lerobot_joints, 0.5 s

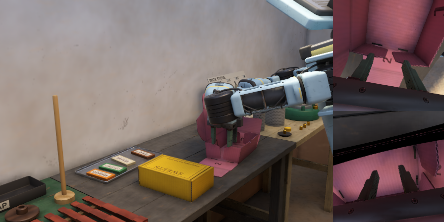R joints 94 17 -92 82 75 -82 62, 508 -59 42, 0 -1 -100, 7 -100 1, 42. L joints 93 27 -85 96 75 -88 -18, 484 97 85, 1 -1 -100, -100 -5 -1, 59. Torso joints 458. Base. Camera -174 1370 572, 58 -78 -24, -81 -59 -2
{"right_j1.pos": 93.8, "right_j2.pos": 17.1, "right_j3.pos": -91.9, "right_j4.pos": 81.6, "right_j5.pos": 75.4, "right_j6.pos": -81.7, "right_j7.pos": 62.1, "right_grip.pos": 38, "left_j1.pos": 93.3, "left_j2.pos": 26.7, "left_j3.pos": -85.5, "left_j4.pos": 95.7, "left_j5.pos": 74.6, "left_j6.pos": -87.6, "left_j7.pos": -18.5, "left_grip.pos": 53, "t1.pos": 458.4, "forward.pos": 0.0, "left.pos": 0.0, "turn_left.pos": 0.0}

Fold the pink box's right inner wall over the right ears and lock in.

{"right_j1.pos": 99.6, "right_j2.pos": 33.5, "right_j3.pos": -84.6, "right_j4.pos": 94.9, "right_j5.pos": 85.1, "right_j6.pos": -85.4, "right_j7.pos": 57.0, "right_grip.pos": 0, "left_j1.pos": 92.1, "left_j2.pos": 26.4, "left_j3.pos": -86.8, "left_j4.pos": 95.4, "left_j5.pos": 71.7, "left_j6.pos": -85.8, "left_j7.pos": -18.0, "left_grip.pos": 43, "t1.pos": 458.9, "forward.pos": -0.1, "left.pos": -0.1, "turn_left.pos": 0.0}
